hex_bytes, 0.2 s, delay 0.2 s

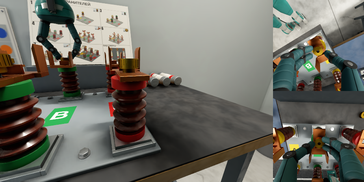R -226 -11 354, 0 100 1, 93 -1 37, 17, tips 0 -18 145, 12 17 146, -12 17 147. L -289 -14 73, 0 100 0, -97 0 26, 29, tips 0 24 145, 12 -22 146, -12 -22 146. Base. Camera 142, 0 29 96, 100 0 0

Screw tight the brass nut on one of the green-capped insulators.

7F78017DE80080C25CCA98007EC80080081C7FD8008137FF8007FD80880080253CDBF8007E780080082280080081E800800800800
